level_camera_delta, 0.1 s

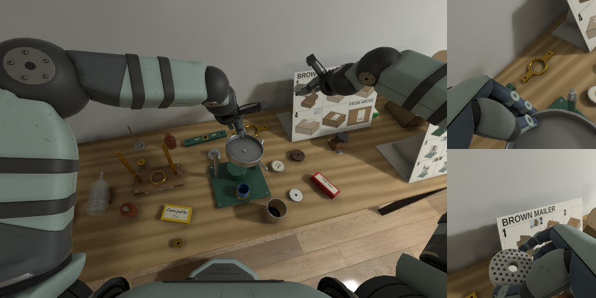R 268 387 527, -43 80 42, 71 1 71, 36, tips 13 5 104, 13 71 105, 5 38 53, -8 36 47. L 56 449 380, 34 91 -22, 9 -27 -96, 0, tips 13 -32 104, 20 -40 105, 5 -42 105, -8 -37 47. Base. Head 0 54. Camera 692, 0 81 59, 100 0 0

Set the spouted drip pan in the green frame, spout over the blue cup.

R499500501500500500484t501512499i501489499m500500500r500500500 L519544511500515500500t509460471i493519489m497520486r500500500 B500500500 E500499
